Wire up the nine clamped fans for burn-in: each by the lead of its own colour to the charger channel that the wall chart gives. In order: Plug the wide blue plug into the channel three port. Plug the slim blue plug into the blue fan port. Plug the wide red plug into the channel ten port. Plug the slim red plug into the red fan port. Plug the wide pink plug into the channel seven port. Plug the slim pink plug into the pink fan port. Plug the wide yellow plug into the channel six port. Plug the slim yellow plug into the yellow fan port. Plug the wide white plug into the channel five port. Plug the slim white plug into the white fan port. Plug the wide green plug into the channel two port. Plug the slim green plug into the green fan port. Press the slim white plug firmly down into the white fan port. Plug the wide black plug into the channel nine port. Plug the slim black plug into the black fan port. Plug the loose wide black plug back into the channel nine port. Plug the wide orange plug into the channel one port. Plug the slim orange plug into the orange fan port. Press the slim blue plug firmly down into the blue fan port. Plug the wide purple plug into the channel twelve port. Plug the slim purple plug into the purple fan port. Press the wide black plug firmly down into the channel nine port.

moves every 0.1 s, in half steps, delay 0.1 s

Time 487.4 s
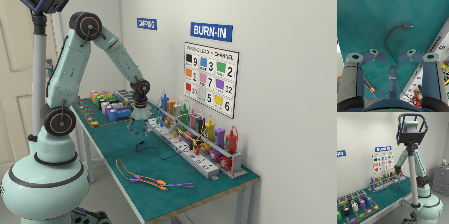C521 R464644550498600505597500523028t500478632i519511633m481511632e420515516

R495524562491554502500t500502500i499500500m501500500
R495540551493550501500t500501500i497498499m503499499
R497550535494540500500t500503499i495497498m505497498
R498548518497520500500t500501500i499499500m501499500
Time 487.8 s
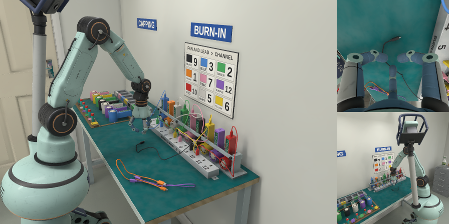C521 R463649564498600498598502482024t500479632i517510632m483510632e425520526

R500540506500506500500t500501501i502501501m498501501
R499524501m497502502
Rt500500501
hold
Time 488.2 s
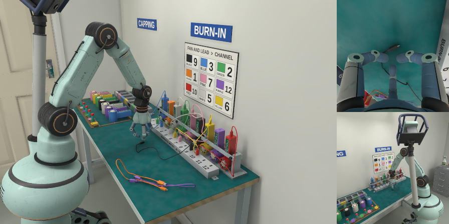C521 R463658566497600497596502473021t500481632i516509632m484509632e430524531

hold
R499518496500504500500
R496534490500506500500
R496534493500504500500
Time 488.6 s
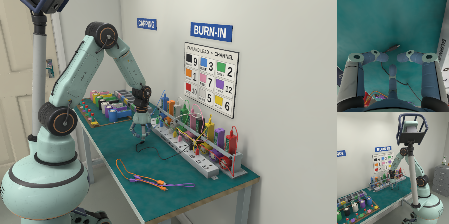C521 R463659566497600497596502472023t500481633i517510632m483510633e431525532

R500524497501502499500
R499516499
R499508501
R496504504
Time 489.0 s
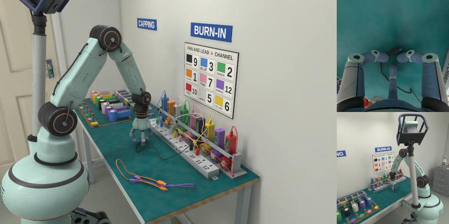C521 R462665565497600498595502470023t500481633i517510632m483510633e433528534

R491502508
R490500512
R490500512
R491500511
